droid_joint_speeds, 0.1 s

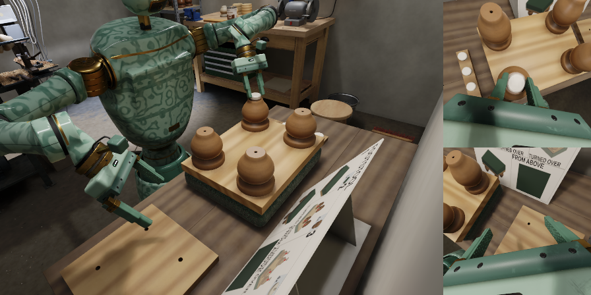R joints 89 76 -67 98 -100 76 -43, 575 -381 178, 47 40 -79, 65 -76 0, 110. L joints 121 50 -95 130 -124 83 31, 486 129 202, 46 -26 -85, -50 -87 -1, 36. Torso joints 230. Base. Camera 952 -550 568, -56 59 -58, 75 65 -7

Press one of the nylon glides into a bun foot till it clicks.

[0.00, -0.01, 0.00, -0.01, 0.00, 0.00, 0.00, 0.00, -0.07, 0.00, -0.03, 0.02, -0.08, -0.04, 0.04, 0.77, 0.000, 0.000, 0.000, 0.00]
